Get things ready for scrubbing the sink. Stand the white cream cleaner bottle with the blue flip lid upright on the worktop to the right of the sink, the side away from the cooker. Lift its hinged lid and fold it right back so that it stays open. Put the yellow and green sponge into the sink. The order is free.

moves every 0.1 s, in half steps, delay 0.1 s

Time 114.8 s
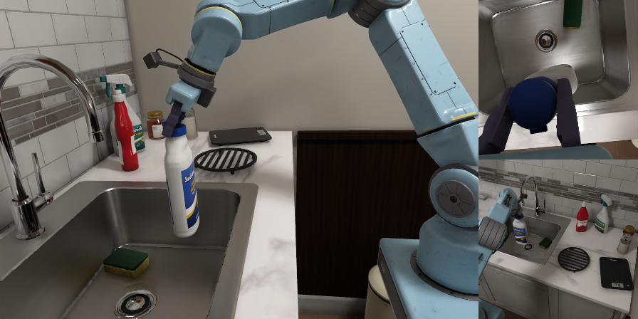C521 R466539411451587506510499599042e569486431

R500474500498500501500e503496495
hold
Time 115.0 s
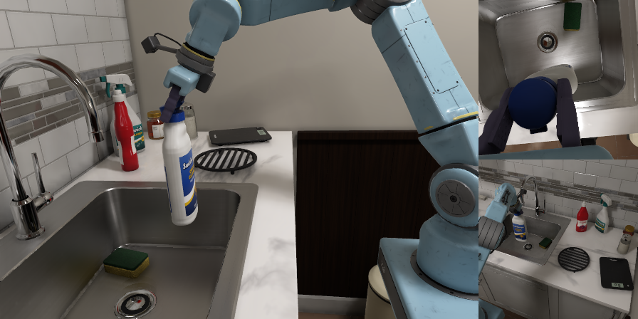C521 R466536411451587506510499599042e569486431

hold
hold
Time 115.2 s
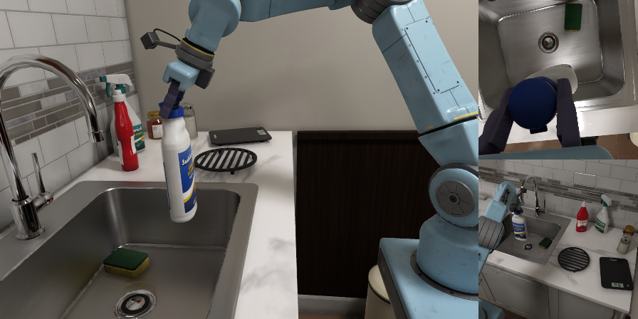C521 R466535411450587505510500599042e570486431

hold
hold
R502496499
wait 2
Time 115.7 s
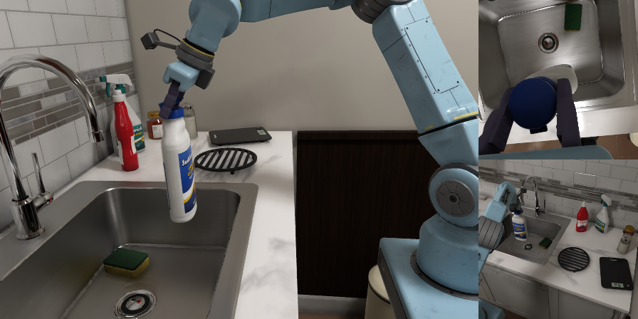C521 R466535411450587505510500599042e570486431

hold
R509494515498504501500
R518492534498508501500
